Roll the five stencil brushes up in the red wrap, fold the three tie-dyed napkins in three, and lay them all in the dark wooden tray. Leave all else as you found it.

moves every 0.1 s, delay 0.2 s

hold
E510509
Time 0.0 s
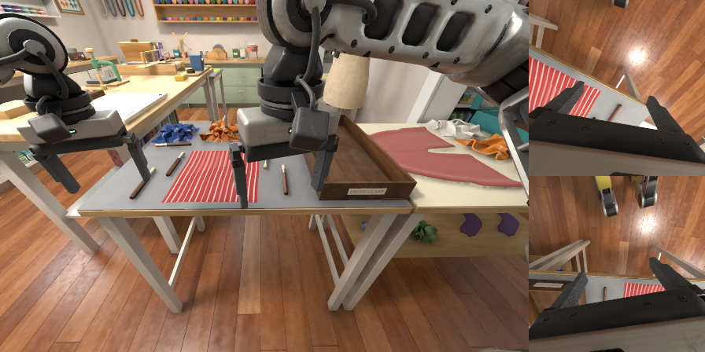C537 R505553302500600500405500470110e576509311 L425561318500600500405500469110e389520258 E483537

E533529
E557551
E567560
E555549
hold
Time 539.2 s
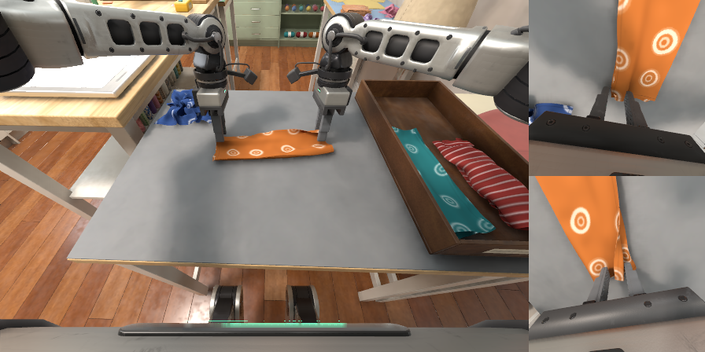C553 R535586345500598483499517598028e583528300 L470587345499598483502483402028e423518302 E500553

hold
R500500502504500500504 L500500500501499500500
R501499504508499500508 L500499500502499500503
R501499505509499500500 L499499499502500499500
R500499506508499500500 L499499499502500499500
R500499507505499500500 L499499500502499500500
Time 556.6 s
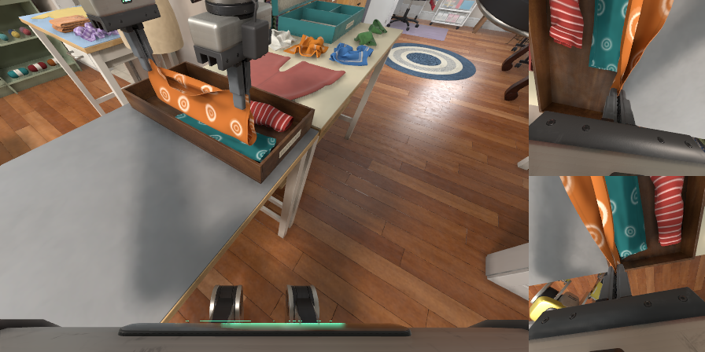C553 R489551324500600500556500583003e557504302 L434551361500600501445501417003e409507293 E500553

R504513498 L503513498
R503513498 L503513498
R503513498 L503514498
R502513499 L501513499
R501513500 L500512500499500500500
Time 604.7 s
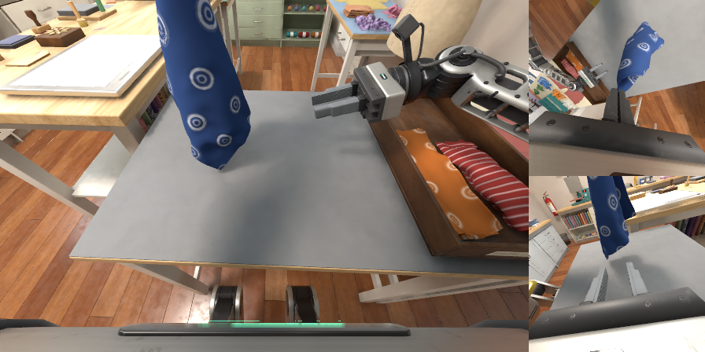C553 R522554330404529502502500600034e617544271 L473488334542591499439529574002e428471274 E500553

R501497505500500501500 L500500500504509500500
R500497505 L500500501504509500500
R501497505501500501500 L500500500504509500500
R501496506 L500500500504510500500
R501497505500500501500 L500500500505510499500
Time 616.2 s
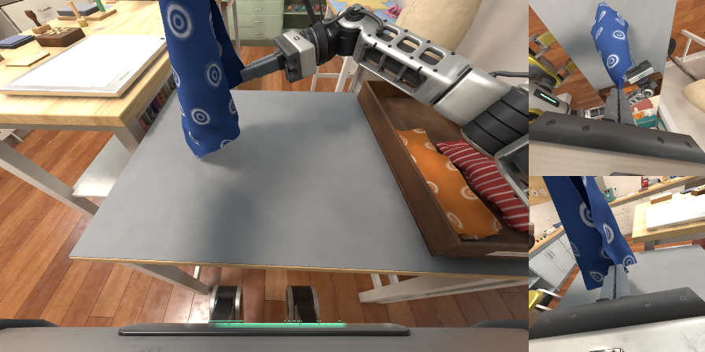C553 R488546342406528479480507598002e585541299 L472489328542591500554476581002e419474274 E500553

R511496490501501495500 L497502492506515500500
R512496490501501494500 L497503492507515500500
R513495490500501494500 L496502491507515500500
R513495489500501494500 L496502491507515500500
R513495488500502494500 L497503492507515499500
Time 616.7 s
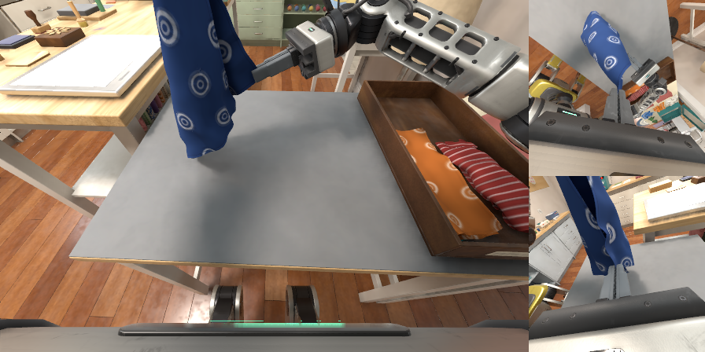C553 R495543337409538481483508598002e593536295 L471490324542591499574466558002e413476272 E500553

R514493488501502494500 L496504492506515499500e490502495
R515493489501501494500 L496504491506515500500
R515492488501501494500 L496504491507515500500
R514492487500502493500 L496505491507515500500
R514492487500502493500 L495506491507515500500
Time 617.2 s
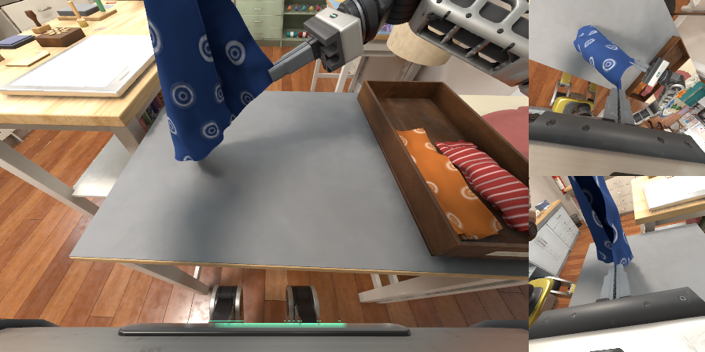C553 R503540330414548484487508599002e601530290 L469492319542591499587460529002e407478270 E500553

R515491487501501493500 L496506491507515500500
R515490487501501493500 L496507491507515500500
R514490486501501493500 L496507491507516500500
R514490486501501494500 L497507492506515500500
R514489487501502494500 L498508492506515500500
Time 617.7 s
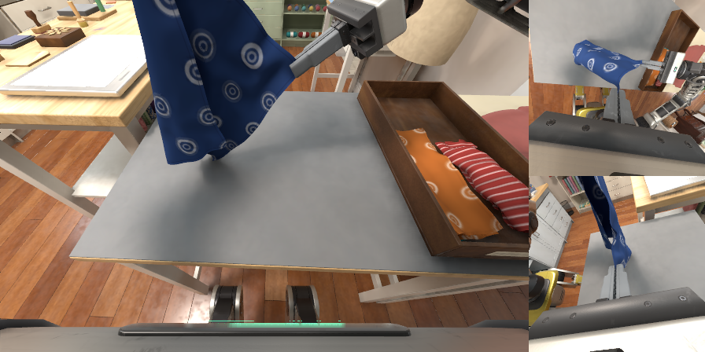C553 R511535323421560488491508599002e606524285 L466496314542591499591458497002e401481268 E500553

R513489487501502493500 L498508491507515499500
R512489486501501493500 L498508491507515499500
R512489486501501493500 L498508492507515500500
R512488487501501493500 L499508492507515500500
R510488487501501494500e504487491 L500509492507515500500
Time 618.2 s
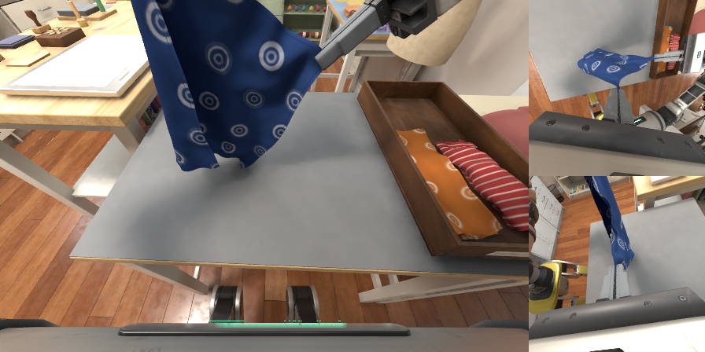C553 R518529315429570492495507600002e610518279 L465500309542591499585460466002e396486268 E500553

R510489487501501494500 L500509492506515500500e494505497
R510490487501501494500 L500507492506515500500
R509490487501501494500 L501507493507515499500
R508490488501501494500 L501508493507515499500
R507490489501501494500 L501507493507515500500
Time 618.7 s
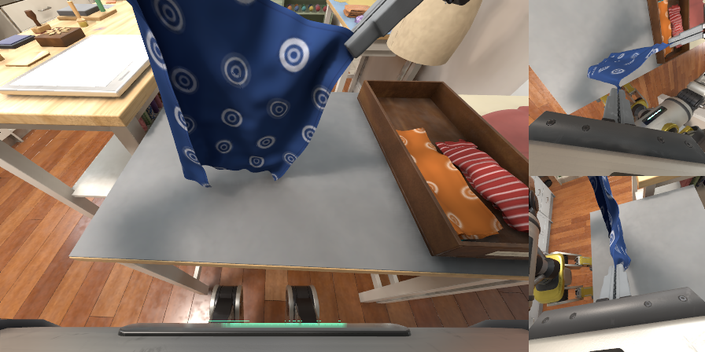C553 R524522308437578495497505600002e612512275 L465505305542591499571466438002e392489267 E500553

R507491489501501494500 L502506493507515500500
R507492489501501494500 L502506493507515500500
R506492489501501495500 L502506493507515500500
R506492490501501495500 L502505493507515500500
R506493491501501495500 L502504494507515499500
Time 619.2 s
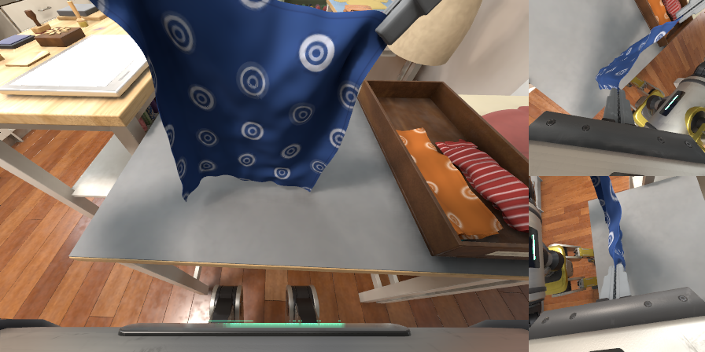C553 R528517302446584498500503600002e612507273 L466508301542591499549477416002e390492267 E500553

R505493491501501496500 L502505494506515499500e498502499
R504494492501500496500 L502505494506515500500
R504495493501500496500 L502503495507515500500
R503495494501501496500 L502503496507515500500
R504496494500501497500 L502503496507515500500
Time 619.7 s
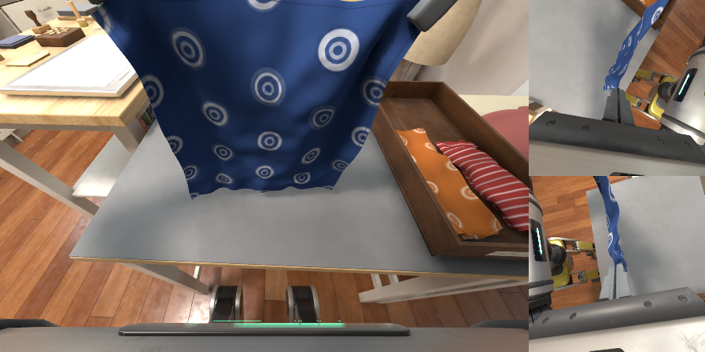C553 R530514297453588500501500600002e612504272 L468511298542591499522488403002e389494267 E500553

R504496494500500497500 L501503496507515499500
R503497495501500497500 L501502496506514499500
R501498497 L500501498504508500500
hold
hold
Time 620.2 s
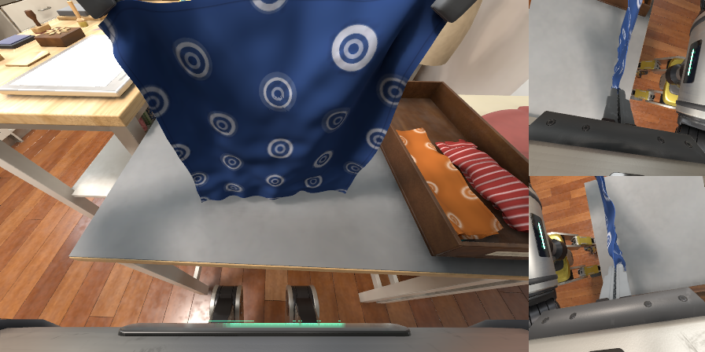C553 R532512295458591501502499600002e611502271 L468512296542591499498500400002e388496268 E500553

L500500500500500500500
hold
hold
hold
hold
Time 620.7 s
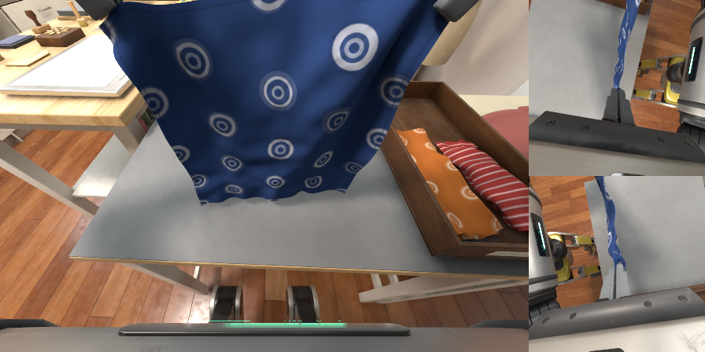C553 R532512295458591501502499600002e611502271 L468512296542591499498500400002e388496268 E500553

hold
hold
hold
hold
hold
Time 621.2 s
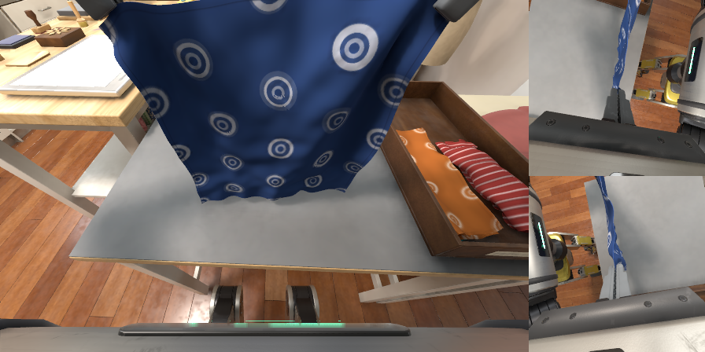C553 R532512295458591501502499600002e611502271 L468512296542591499498500400002e388496268 E500553

hold
R500502500 L500502499
R501505499 L500505499
R502507499499501500500 L500507499
R501507499 L500507499
R500508500 L499507500
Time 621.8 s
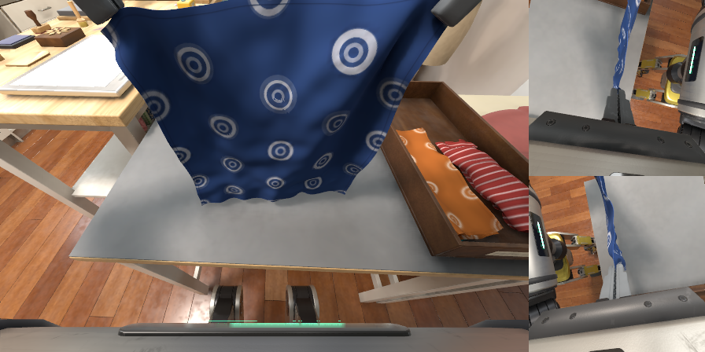C553 R533513294458591501502500600002e612503271 L468513296542591499498500400002e388497268 E500553

R501508502500500499500 L499508502500501501500
R501508504 L500509504500501502500
R500509506500500498500 L500509505500500502500
R500510507 L500509507
R500510508500500498500 L500510508500500501500
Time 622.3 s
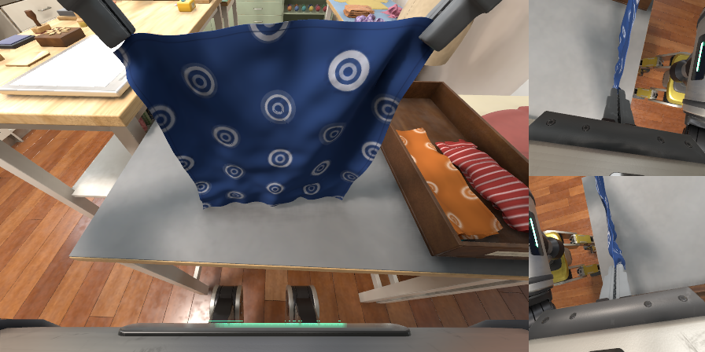C553 R533518295459591501502500600002e613505271 L468518297540591499497500400002e387499269 E500553

R501510510500500498500 L501511510500500502500e503499503
R501511512500500498500 L501511512501500503500
R501512515500500498500 L500511515
R500513517500501498500e497501505 L500513517500500502500
R500513518500501498500e496500505 L500514518500500502500
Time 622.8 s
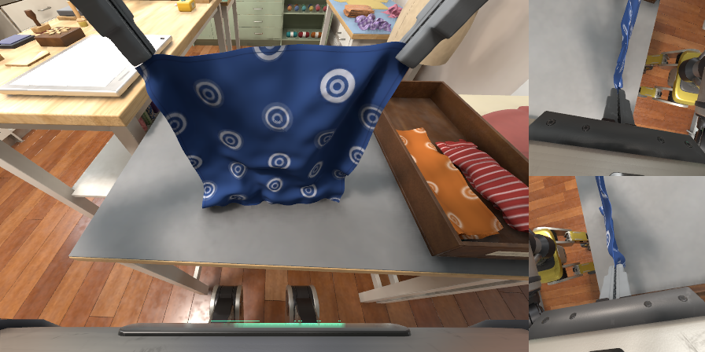C553 R533524301462593500502500600002e611506274 L468524302537593500498500400002e389499271 E500553

R501513518501500498500 L501513518500500502500
R500514518500500497500 L500514518500500503500
R500515517500500496500 L500515517501500504500
R501515516501500496500 L500515516501500504500
R501515516500500496500 L501515516500500504500
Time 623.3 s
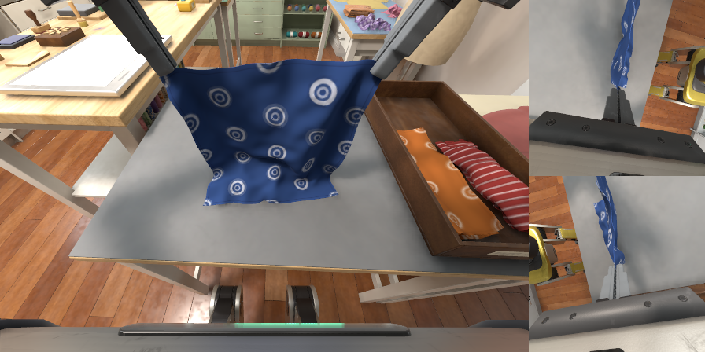C553 R533531311467594500502501600002e608507278 L468531312533595499498500400002e392501277 E500553

R500516516500501496500 L501516516500500504500
R500516516500500496500 L500516516501500504500
R501516516500500496500 L500516516501500504500
R501516516500500496500 L501515516500500504500
R500516516500500496500 L501516516500500504500e510500509
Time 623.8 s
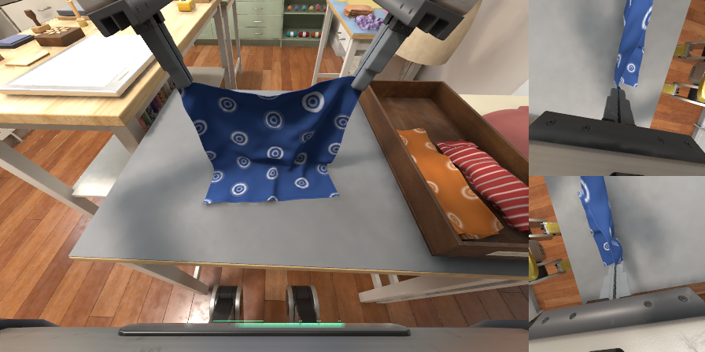C553 R533540320475597500502501600002e605509283 L469540321525597500498500400002e397502282 E500553

R500515516501501496500 L500516516501500504500e510499508
R500516516501500496500 L500515517501500504500
R501516517500500496500 L501516517500500504500
R501515517500500496500 L500516516500500504500
R500515516500500496500 L500515516501500504500
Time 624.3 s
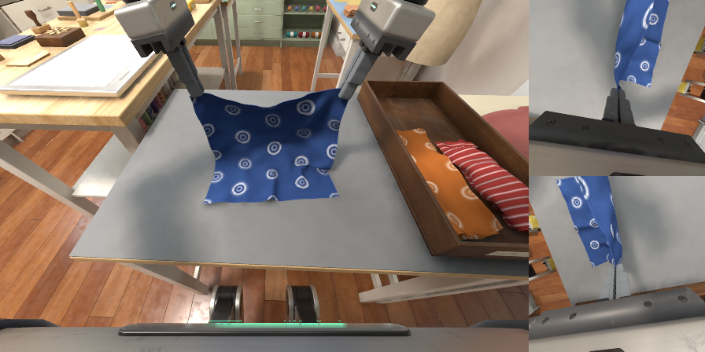C553 R534549329482598500502500600002e600511288 L469549330517598500498500400002e403503288 E500553

R500514516500500496500 L501514516501500503500
R501513516500500496500 L501513516500500503500
R501513515 L500512515500500503500
R500512515501500498500 L500511515501500503500
R500511515501501498500e491501506 L500511515501500503500
